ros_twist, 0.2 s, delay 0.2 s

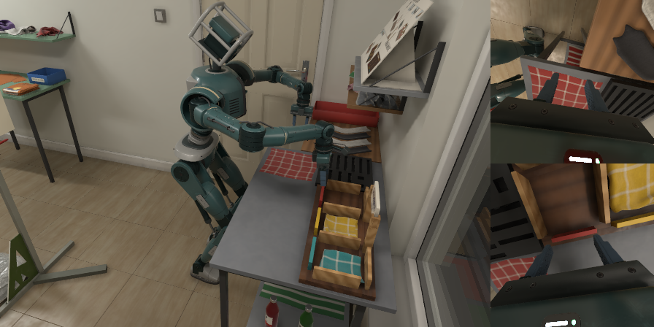R 561 -195 889, 15 1 -99, 0 -100 -1, 78. L 386 260 875, -1 -16 -99, 100 0 -1, 50. Base. Camera 573 -1354 1629, -24 82 -52, 95 30 2

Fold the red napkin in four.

right_twist: {linear: {x: -0.065, y: 0.072, z: -0.010}, angular: {x: 0.03, y: 0.06, z: -0.57}}
right_gripper: {position: 0.050}
left_twist: {linear: {x: 0.000, y: -0.023, z: -0.010}, angular: {x: 0.00, y: 0.00, z: 0.00}}
left_gripper: {position: 0.050}
cmd_vel: {linear: {x: 0.000, y: 0.000}, angular: {z: 0.00}}
